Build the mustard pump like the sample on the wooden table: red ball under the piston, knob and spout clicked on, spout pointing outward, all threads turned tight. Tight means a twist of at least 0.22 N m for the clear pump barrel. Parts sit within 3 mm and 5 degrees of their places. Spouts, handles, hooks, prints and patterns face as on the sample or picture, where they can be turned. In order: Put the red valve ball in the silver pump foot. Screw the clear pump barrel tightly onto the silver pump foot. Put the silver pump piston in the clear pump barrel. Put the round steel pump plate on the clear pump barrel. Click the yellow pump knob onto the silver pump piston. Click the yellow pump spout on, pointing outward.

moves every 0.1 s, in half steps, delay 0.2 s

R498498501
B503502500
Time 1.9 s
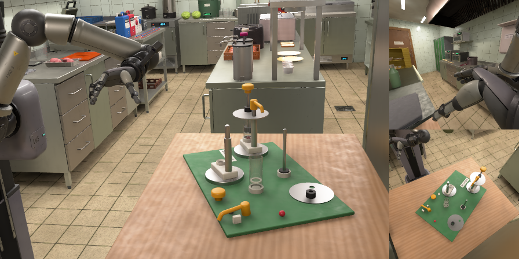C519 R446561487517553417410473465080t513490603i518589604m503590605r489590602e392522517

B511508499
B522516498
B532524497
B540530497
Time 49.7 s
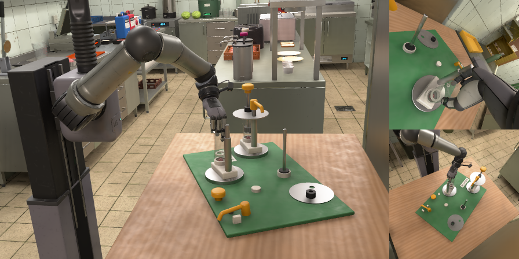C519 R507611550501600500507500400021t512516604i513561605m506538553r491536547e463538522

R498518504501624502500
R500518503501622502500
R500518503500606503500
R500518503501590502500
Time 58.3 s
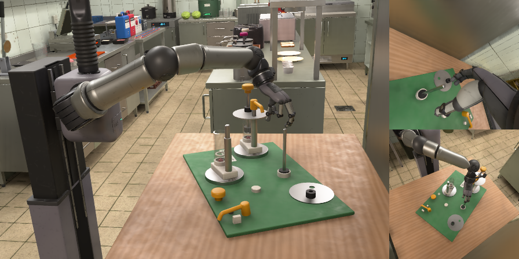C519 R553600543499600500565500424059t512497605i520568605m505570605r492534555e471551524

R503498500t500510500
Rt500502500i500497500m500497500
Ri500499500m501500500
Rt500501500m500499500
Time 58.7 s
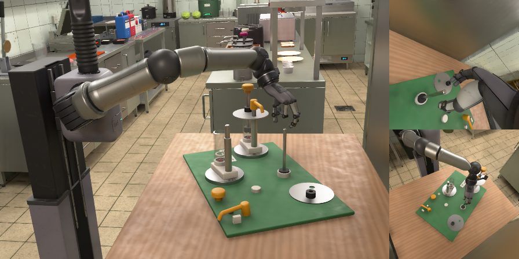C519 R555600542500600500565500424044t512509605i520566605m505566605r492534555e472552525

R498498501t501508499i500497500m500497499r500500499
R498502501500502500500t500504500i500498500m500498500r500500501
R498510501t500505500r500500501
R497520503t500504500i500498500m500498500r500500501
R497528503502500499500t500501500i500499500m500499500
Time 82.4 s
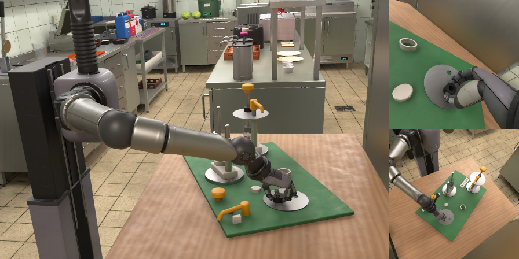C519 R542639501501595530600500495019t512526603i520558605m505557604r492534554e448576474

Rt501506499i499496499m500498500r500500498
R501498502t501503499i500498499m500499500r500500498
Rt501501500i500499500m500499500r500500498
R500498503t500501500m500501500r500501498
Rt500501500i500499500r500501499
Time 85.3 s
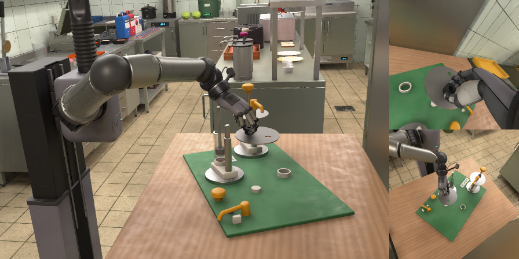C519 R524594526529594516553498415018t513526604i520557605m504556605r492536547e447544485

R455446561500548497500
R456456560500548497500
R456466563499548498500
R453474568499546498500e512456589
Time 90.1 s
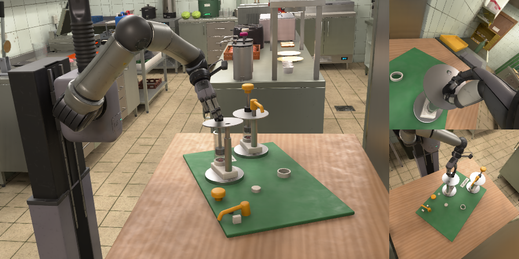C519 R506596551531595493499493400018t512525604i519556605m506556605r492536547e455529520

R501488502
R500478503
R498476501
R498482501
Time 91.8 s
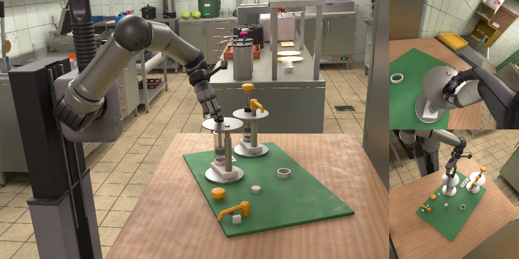C519 R507596550534594495496496400018t513525604i520556605m506556605r492536547e454529519

R498522501
R498532501
R498532501
R498528501
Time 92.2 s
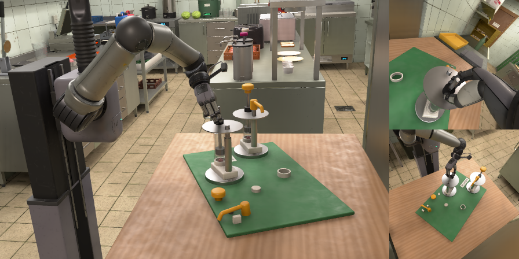C519 R507600550534594495496496400018t513525604i520556605m506556605r492536547e455530520

R498522501t502520493i498489497m499491497
R497514503t501507498i499496499m500497499
Rt500499500i500501500m500501500
Rt500498500i500502500m500502500
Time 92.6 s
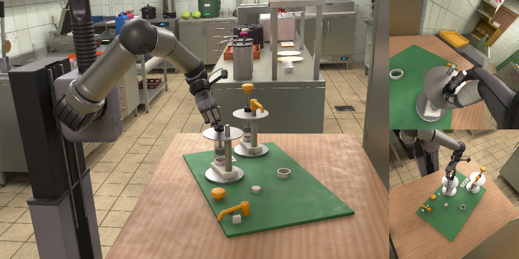C519 R507604550534594494496496400019t513525604i519557605m506556605r492536547e457531520

Rt500497500i500503500m500503500
Rt500496500i500504500m500504500
Rt500490500i500507500m500510500r500499504
Rt500492500i500504500m500511501r500498505
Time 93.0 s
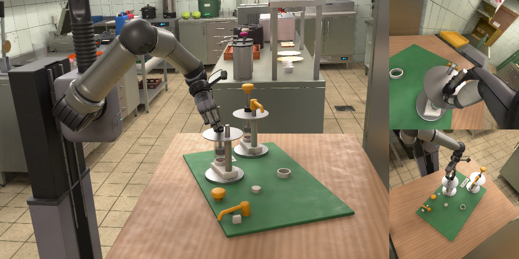C519 R506604550534594494496496400025t513522604i520560606m506558604r492536547e457531521

Rm499510501r500498506
Rm499507501r500499505
Rt499499500
Rm499503500r500500502
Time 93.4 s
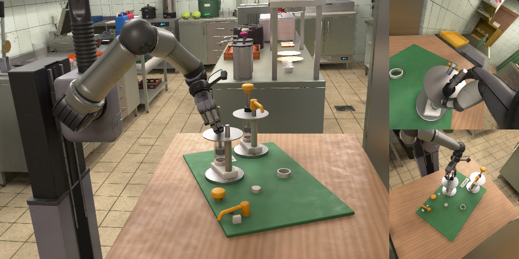C519 R506604550534594494496496400040t513514604i520565606m505569605r492534553e457531521

R500500500m500501500
Rr500500501
Rm500499501
Rm500496500
Rt500503500i500499500m500499500
R497494503t500499500i500501500m500496500
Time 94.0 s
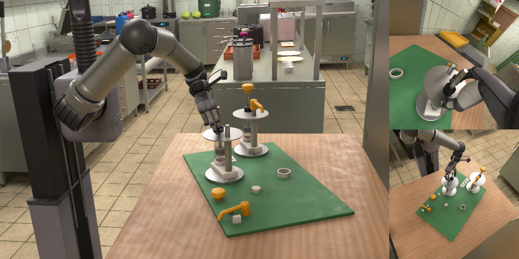C519 R506604550534594494496495400041t512514604i520565606m505570605r492534555e457531521

R490488503t500497500i500503500m500498500
R481476503m500499500
R474470500t500497500i500503500m500501500
R469472487502498499500
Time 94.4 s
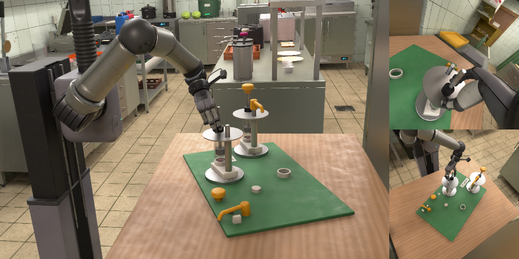C519 R505603550534594494496495400042t512512604i520567606m505567605r492534555e456530520

R464482470500498497500t500498500i500502500m500502500
R453492443502498496500
R445504421502498493500t500498500i500502500m500502500
R446522407502498493500
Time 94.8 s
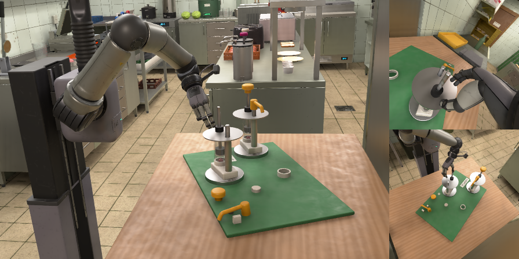C519 R499599546536593495497496400046t512510604i520569606m505569605r492534555e451527514

R455540399501498492500t500498500i500502500m500502500
R472558401502498493500
R489572405502498493500t500498500i500502500m500502500
R507584414502498493500
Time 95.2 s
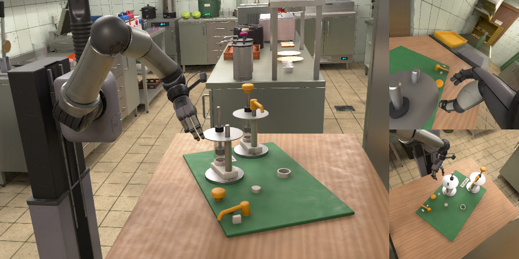C519 R491605529540591497498498400049t512508604i520571606m505570605r492534556e442528499

R520588424501498492500t501498500m500502500
R530584439501498492500m500501500
R533574452502498493500i500501500m500501500
R529558466501498494500t500499500
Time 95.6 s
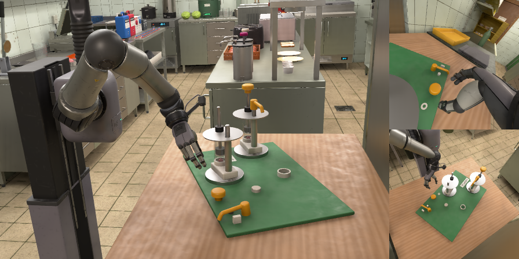C519 R494620515544590499500499400053t513507604i520572606m505572605r492534556e443536490

R521540478500498497500
R511522488
R506510495
hold
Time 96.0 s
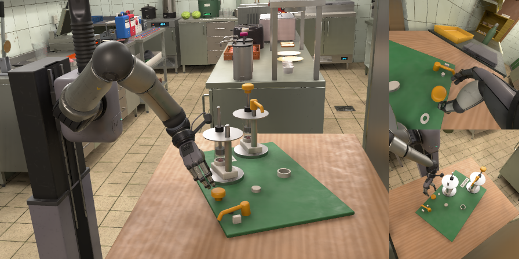C519 R498628509546589500501500400054t513506604i520573606m505572605r492534556e446540488

hold
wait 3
R501498504
hold
hold
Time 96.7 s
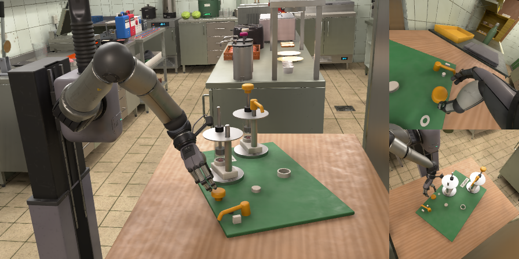C519 R499629509547589500501500400054t513506604i520573606m505572605r492534556e447541488

hold
R508514504502500499500t500501500
R514532504t500507500i500498500m500497500r500500499e525524502
R521544503t500504500r499500500e535532507
R521542503t500505500i500496500m500495500r500500501e533530509
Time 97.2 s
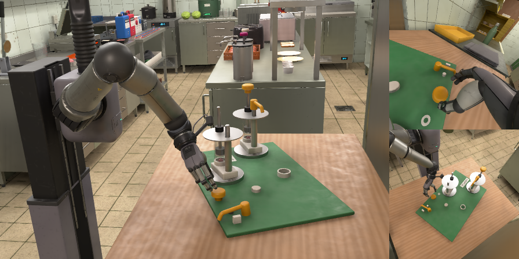C519 R500630509547588501501500400053t513506604i520573606m505572605r492534555e449542489

R515528503t500503500i500496500m500495500r500500501e522520508
Rt500503500i500496500
Ri500499500m500499500
Rt500511499i500495499m500495499r500500498
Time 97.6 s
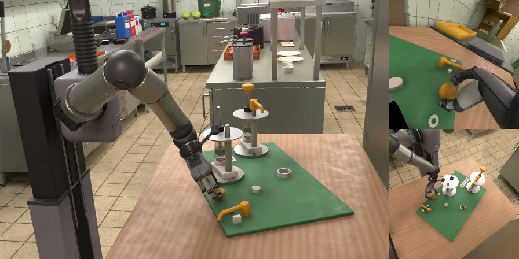C519 R503637510547588501501501400043t513512604i520568606m505567605r491534556e453546490

Rt500501500i500498500m500499500r500500499
Rt500506499i500496499m500496499r500500499
Rt501512498i499493500m500493499r500500498
Rt502521494i499489498m500489497
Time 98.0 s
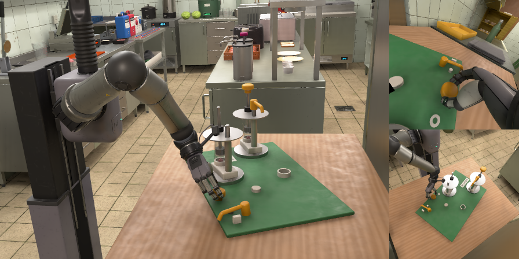C519 R503637510547588501501501400036t513516604i520565605m505565605r492534555e453546490

Rt501521494i499490498m500489497r500500498
R500496503t501522494i499488498m500487497r500500498
R497480503499498498500t500514497i499492499m500490498r500500498
R494456505499494498500r500500498
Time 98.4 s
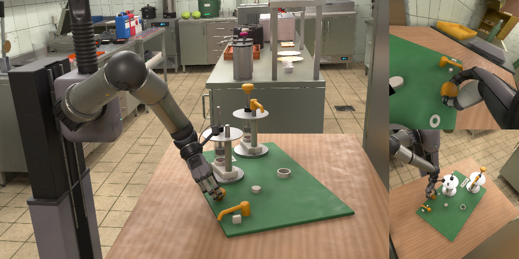C519 R503637510547588501501501400031t513519604i520562605m505563605r492534553e453546490

R489424512500486500500r500500498
R487400521500480500500t501516496r500500498
R488386533500476500500
R491382546500474500500r500501498
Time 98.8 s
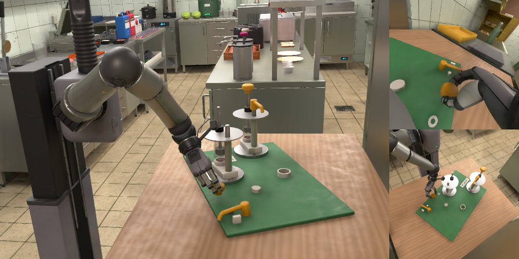C519 R502628511547588503506501400031t513518604i519561605m505562605r492534550e445540488

R498382557500474500500
R501384564500474500500e447464505
R503388570498472501500
R506392576498472501500r500501499e475480508
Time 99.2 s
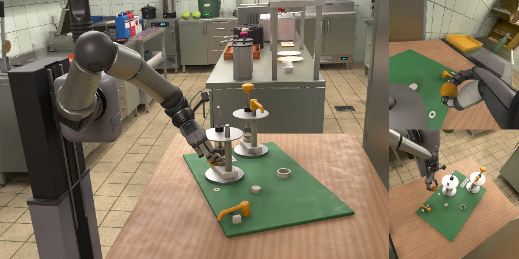C519 R501608518546588510521501402031t513518604i519561605m505562605r492535548e434532488

R511398582499472498500e493488511
R514406589500474500500e505486519
R520424593500474500500
R523444590500476500500
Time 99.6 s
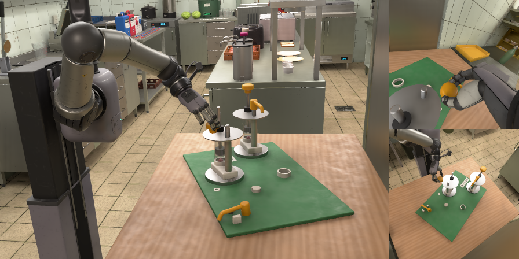C519 R502589532544588517537500407031t513518604i519561605m505562605r491536547e431528490

R521464576500482500500t501518495i500492498m500490497
R516480557502488499500t501521495i500491498m500489497
R510490534502492499500t500516496i500493498m500491497
R504494517
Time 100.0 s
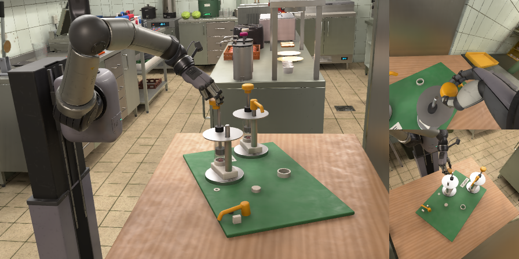C519 R505580546541588522548500412031t513518604i520561605m505562605r491536547e435525497

hold
R501498504m499491498
hold
hold
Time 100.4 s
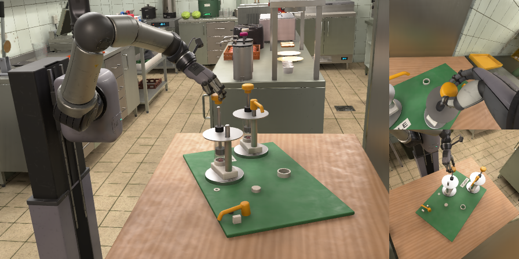C519 R506579549541588524551500414031t513518604i520561605m506562605r491536547e435525498

hold
hold
hold
R498500501
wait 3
R500508503497500503500
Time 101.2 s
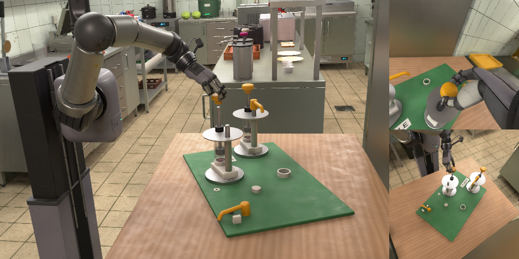C519 R506579549541588524551500414031t513518604i520561605m505563605r491536547e435525498

R501516504
R501522504497500503500
R500520503
R498514501t502516496i499493499m500491497
R498510501
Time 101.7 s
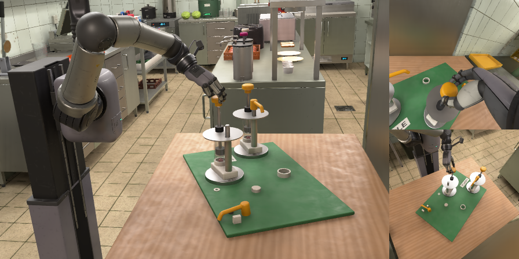C519 R507582550540589523551499414031t513518604i520561605m505563605r491536547e437525499

R500504503
hold
hold
hold
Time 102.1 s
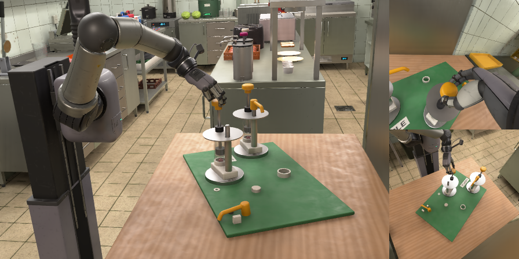C519 R506584549540589523551499414031t514518604i520561605m505562605r491536547e437525499

R498506501t501519495i499491498m500490497
R498514501t501526491i498488497m500486495
R500520503t502527491i498487497
R500524503t502530489i498485496m500484494
R501530502t502533487i498483496m499482494
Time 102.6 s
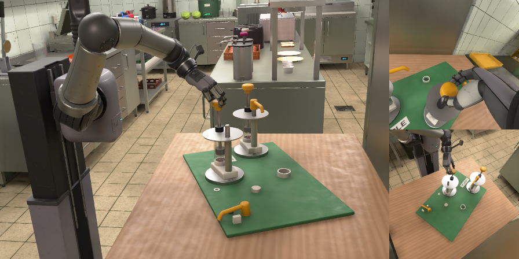C519 R506584550540589523551499414030t514518604i520561605m505562605r491536547e438525499

R500536500t502536484i498481494m499480493
R503538500t502538483i497480494
R503536500
R504536502
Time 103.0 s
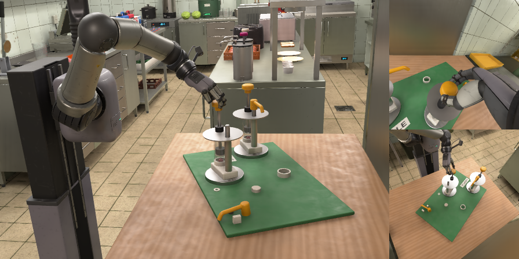C519 R506585550542588523551498414030t517519604i521562605m505562604r491536547e438525499

hold
R504536502499502508500
hold
hold
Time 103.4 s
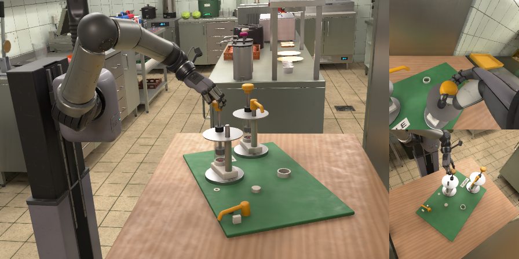C519 R506586549543588523551498414030t518520604i520562605m506562604r491536547e438525500

R504518502t499536484i497480495m499481494
R504498502t498533486i498481495m499482495
R504478502t498532487i498482495m499483495
R501460502t498530488i498483496m499484495
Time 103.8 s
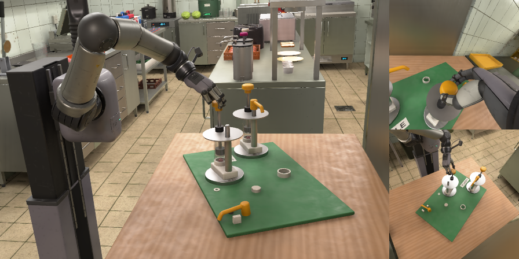C519 R506585549541588522551498414029t519519604i520562605m505561604r491536547e438525500

R500450503t500527491i498486497m500485496r500501499
R494454502t500520494i498490498m500488497
R497470503t501520494
R500482503t501524493i498488498m500487496
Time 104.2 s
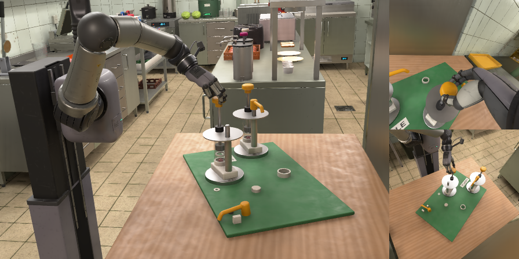C519 R506580549539589522550499414030t515519604i520561605m505562605r491536547e436524499

Rt502526491i499487497m500486495
Rt503529490i499486497m500485495
R498498501
hold
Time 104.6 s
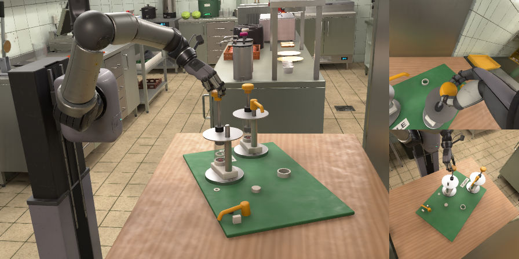C519 R506577549539589522550499414030t515518604i520561605m505561605r491537546e435524499

hold
R500514503502500499500
R500528503503500497500
R500536503
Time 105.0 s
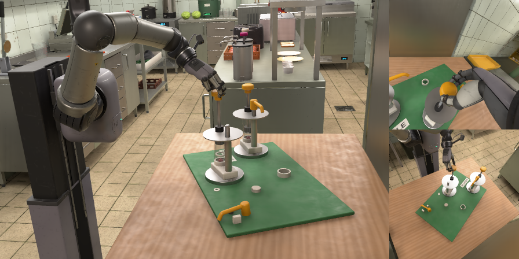C519 R506577549539589522550499414030t516519604i520561605m505561605r491537546e435524499

R500532503
R500528503
R500526503t502522493i498489497m500489496
R500518503t501508498i499496499m500496499
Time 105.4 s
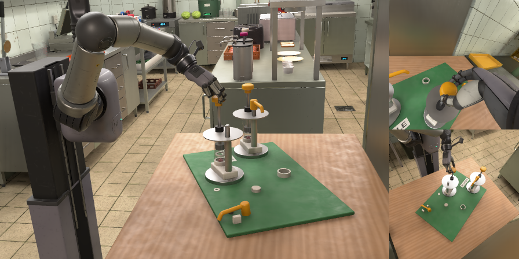C519 R506582549540589523550500414030t516519604i520561605m505561605r491537546e437525499

Rt500499500i500501500m500501500
Rt500498500i500502500m500502500
Rt500497500i500503500m500504500
Rt500497500i500504500m500504500
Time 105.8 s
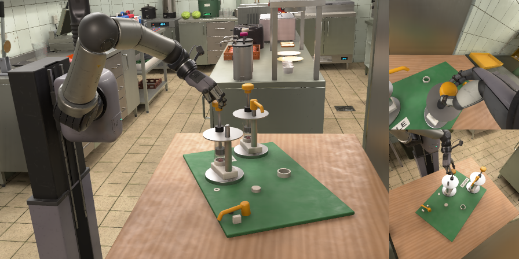C519 R506585549541588523550500414033t517516605i520562605m505562605r491537546e438525499

Rt498489500i500510500m500511500r500499504
Rt497491500i500507500m500507500
Rt497494500r500497506
Rr500498506
